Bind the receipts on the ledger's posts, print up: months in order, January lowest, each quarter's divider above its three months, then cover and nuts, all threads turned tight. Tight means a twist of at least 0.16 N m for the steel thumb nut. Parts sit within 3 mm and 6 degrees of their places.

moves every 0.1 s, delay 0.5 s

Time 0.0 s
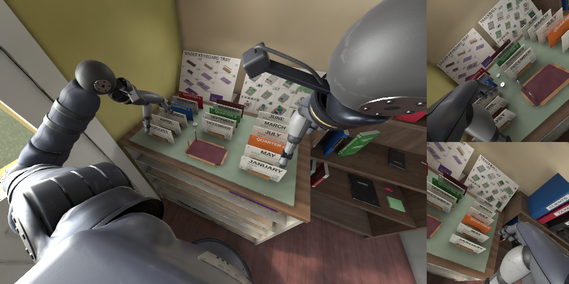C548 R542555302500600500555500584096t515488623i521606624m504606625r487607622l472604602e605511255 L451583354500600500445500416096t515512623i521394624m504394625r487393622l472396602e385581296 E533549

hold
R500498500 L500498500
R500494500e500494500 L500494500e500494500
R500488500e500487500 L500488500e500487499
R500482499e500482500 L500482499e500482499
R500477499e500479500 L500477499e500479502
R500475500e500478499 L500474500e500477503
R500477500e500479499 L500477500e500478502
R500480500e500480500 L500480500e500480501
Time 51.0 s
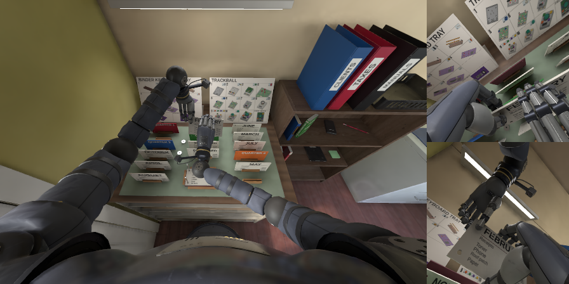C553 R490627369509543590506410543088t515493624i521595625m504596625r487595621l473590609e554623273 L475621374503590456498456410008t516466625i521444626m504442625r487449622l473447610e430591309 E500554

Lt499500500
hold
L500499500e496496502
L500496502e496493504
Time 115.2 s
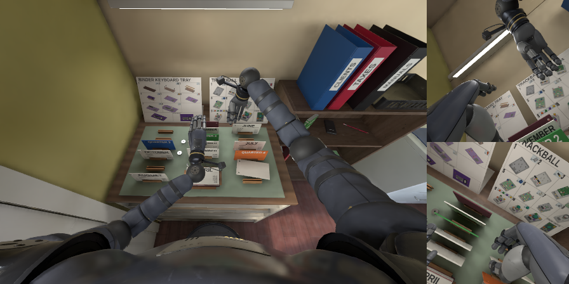C553 R522622373482586452502549587021t514529624i522565626m504564625r488562622l472565609e572589309 L486628362502550587499587450096t515519619i521388622m504387622r488387618l472390599e426627256 E500554

R544504467516501499500
R539505466517501499500
R531506464518501498500
R524508463518502498500
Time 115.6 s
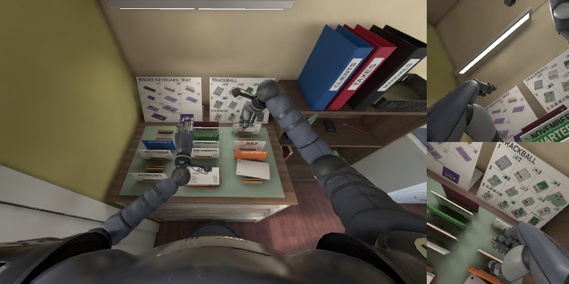C553 R538624363483594469504532595022t514528624i521565625m504564625r488565622l472567609e589597297 L475627360502550587499587450096t515519619i521388622m504387622r488387618l472390599e414624251 E500554

R517509463518502499500
R511510463519501498500
R507511463519501498500e513488442
R504512464518501499500 Le498500503
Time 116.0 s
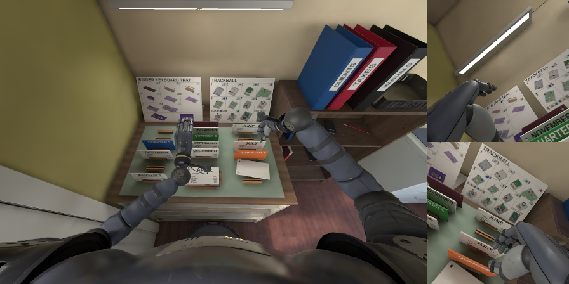C553 R557626350485599495506506600020t515529625i521565625m504564625r488565622l472567609e611600272 L475628360502550587499587450096t515519619i521388622m504387622r488387618l472390599e414624251 E500554

R503513465518501499500
R503515467519502498500
R503519470519503498500
R503520477516502498500
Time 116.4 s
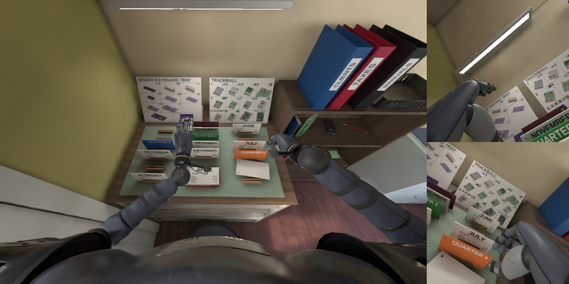C553 R564629335488596524508477597020t515529625i521565625m504564625r488565622l472567609e624596244 L475628360502550587499587450096t515519619i521388622m504387622r488387618l472390599e414624251 E500554

R502517486510501499500
R501513494505501499500
R502510498505501499500e470510482
R502510497505501500500
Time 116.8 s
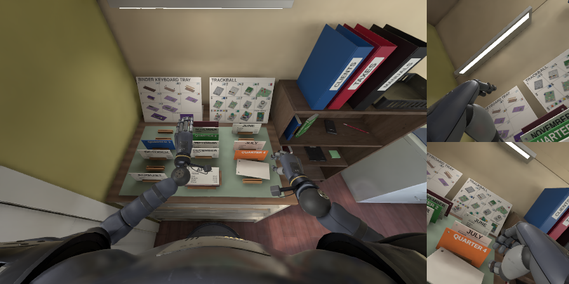C553 R565634321490585551509450586020t515529625i521565625m504564625r488565622l472567609e620595216 L475627360502550587499587450096t515519619i521388622m504387622r488387618l472390599e413624251 E500554

R501509495505501500500e461510483
R500506495506501500500e463509486
R500510495505501499500
R500519497505501499500
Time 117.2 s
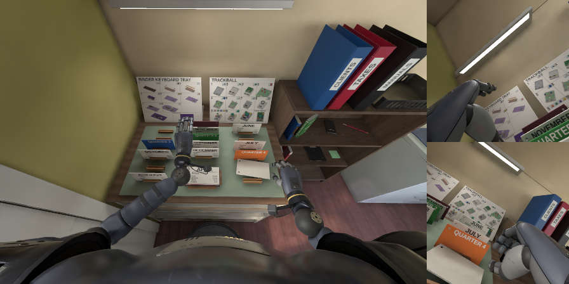C553 R566640316493577563509438578020t515529625i521565625m504564625r488565622l472567609e601602196 L475627360502550587499587450096t515519619i521388622m504387622r488387618l472390599e413624252 E500554

R500525499507501499500
R502525499510500499500
R501529499512500499500
R499535500513501499500
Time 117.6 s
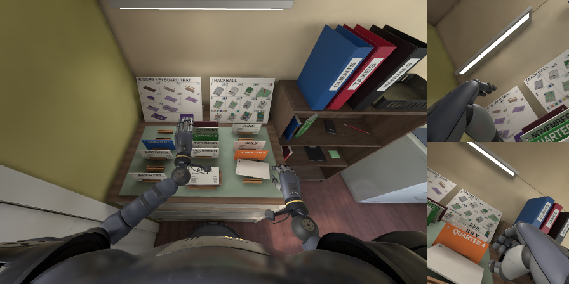C553 R566643314494572569510431572020t515529625i521565625m504564625r488565622l472567609e586606189 L475627360502550587499587450096t515519619i521388622m504387622r488387618l472390599e413624252 E500554

R498532501512501499500
R499524501509500499500
R500514501505500500500
hold
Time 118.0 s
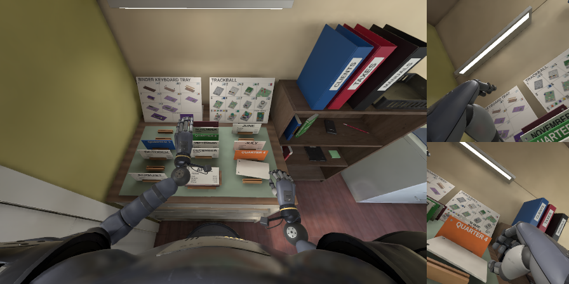C553 R566654313496563578509423563020t515529625i521565625m504564625r488565622l472567609e594606194 L475627360502550587499587450096t515519619i521388622m504387622r488387618l472390599e413624251 E500554

hold
hold
R500501503
R501503507
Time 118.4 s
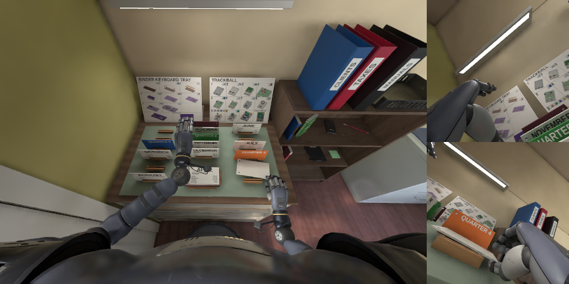C553 R566665314497549587508413549020t515529625i521565625m504564625r488565622l472567609e596613206 L475627360502550587499587450096t515519619i521388622m504387622r488387618l472390599e414624251 E500554

R502503509
R502502508
R501501508
R501500508
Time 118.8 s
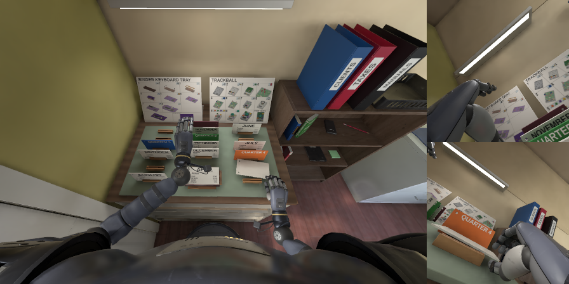C553 R566666314497549587508413549020t515529625i521565625m504564625r488565622l472567609e595614207 L475627360502550587499587450096t515519619i521388622m504387622r488387618l472390599e413624251 E500554

R501499507
R501499506
R501500504
hold
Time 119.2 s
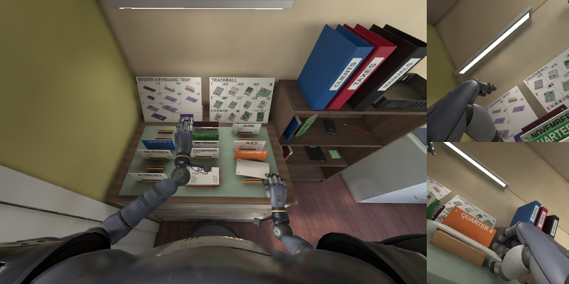C553 R567667318497549587509413549020t515529625i521565625m504564625r488565622l472567609e595615210 L475627360502550587499587450096t515519619i521388622m504387622r488387618l472390599e413624251 E500554

hold
hold
hold
Rt500505500i500496500m500496500r500496500l500496500
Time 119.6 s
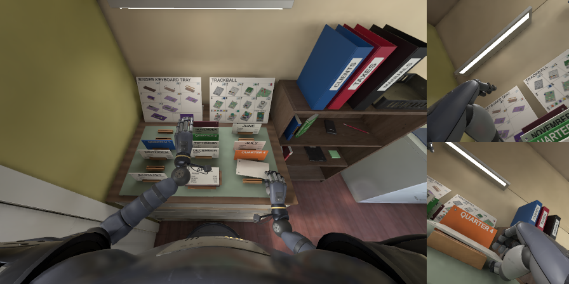C553 R567667321497549587508413549020t515529625i521565625m504564625r488565622l472567609e595616212 L475627360502550587499587450096t515519619i521388622m504387622r488387618l472390599e413624251 E500554

Rt500506500i500495500m500495500r500495500l500495500
Rt500506500i500495500r500495500l500495500
Rt500506500i500495500m500495500r500495500l500495500
R500499500t500506500i500495500m500495500r500495500l500495500
Rt500506500i500495500m500495500r500495500l500495500
R500500500t500503500i500494500m499500500r500495500l500495500
Rt500505498i499498499m500499499r500495500l500495500
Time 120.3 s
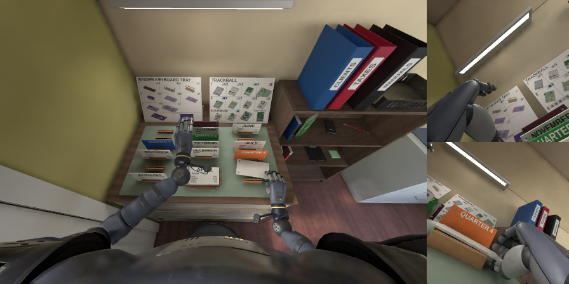C553 R567667321497549587508413549014t515533625i521562625m504561625r488562622l472564609e595616212 L475627360502550587499587450096t515519619i521388622m504387622r488387618l472390599e413624251 E500554

Rt501511496i499495498m500498499
Rt501516494i499493497m500496498
Ri499491496m500495498
R500499500l500499500
